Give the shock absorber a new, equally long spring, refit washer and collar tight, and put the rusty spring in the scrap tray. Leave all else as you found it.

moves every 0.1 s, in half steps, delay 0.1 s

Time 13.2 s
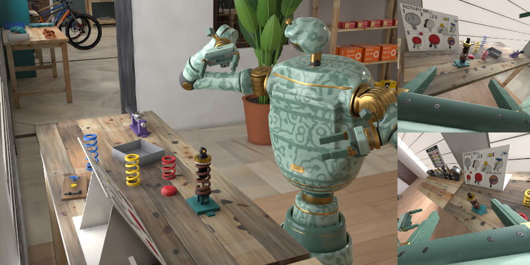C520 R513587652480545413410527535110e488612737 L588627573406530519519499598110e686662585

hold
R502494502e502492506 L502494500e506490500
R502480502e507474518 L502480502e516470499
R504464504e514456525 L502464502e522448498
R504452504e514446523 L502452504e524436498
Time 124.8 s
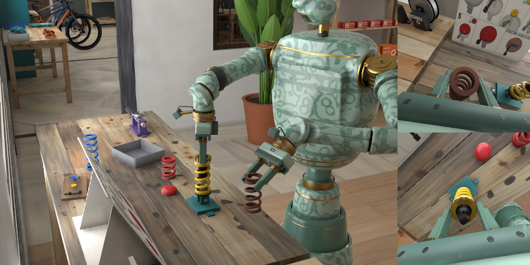C520 R501644594500600501523499597053e513595665 L534645550431560459449500586050e643615559

R504500502496606502500
R504500502496606502500
R502500502496606500500
R502500502496606500500
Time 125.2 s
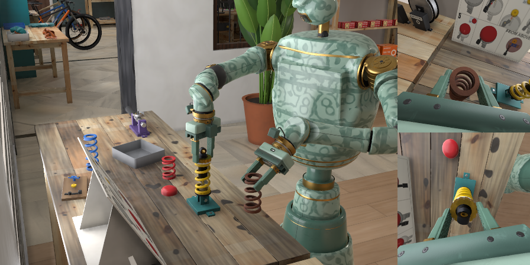C520 R501644594500600500584500555053e512593666 L534645550431560459449500586050e643615559

R502500502498608502500
R502500504498606502500
R502500504498606502500
R502500504500604502500e498482500
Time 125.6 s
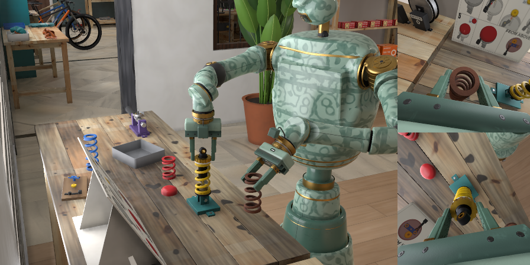C520 R501644594501600500598499480053e511591666 L534645550431560459449500586050e643615559

R502500504500604502500
R502500504500592504500
R502500504500576502500
R502500504500560502500
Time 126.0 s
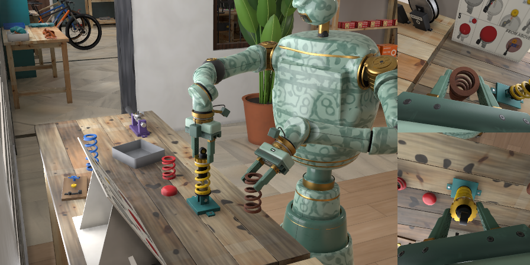C520 R501644594500600499562499422053e511588666 L534645550431560459449500586050e643615559

R502500504500548502500
R502500502500540502500
R500500502500534500500
R500500502500522500500
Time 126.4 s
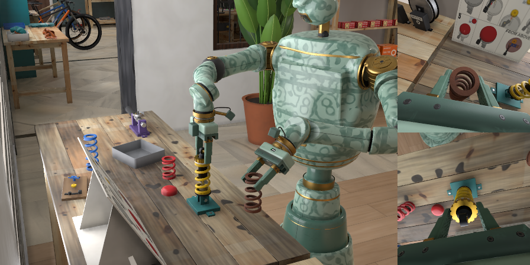C520 R501644594500600500534500406052e511587666 L535645550431560459449500586050e643615559

hold
hold
R498500502500504500523 L502482502
R498498502 L504464504
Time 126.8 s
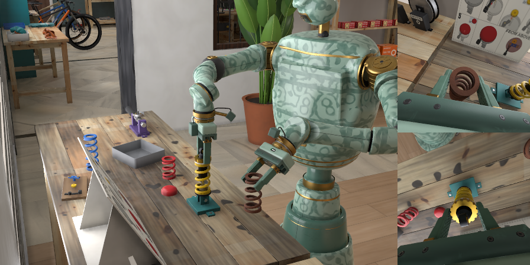C520 R501644594500600499530499404052e511587666 L535645550431560459449500586050e643614559

R500484502 L507436508
R500464502498502502500 L511414511
R498444504492500505500 L515400513
R495434508482496507500 L517394513
